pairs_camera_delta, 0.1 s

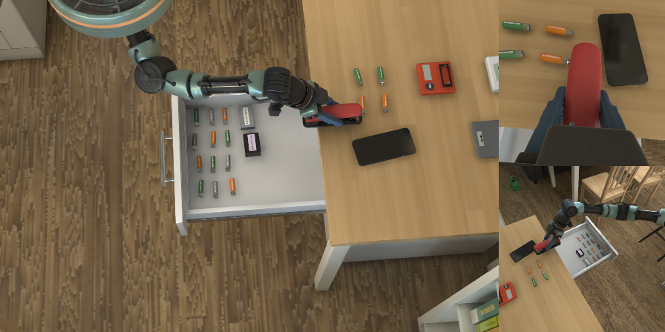R 216 -128 1692, 63 23 74, 8 93 -35, 35. Camera 1818, -2 -35 -94

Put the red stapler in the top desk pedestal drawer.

position x=-7 y=+2 z=-2 rotation rx=+0.0 ry=+0.0 rz=+0.1 grip=-35
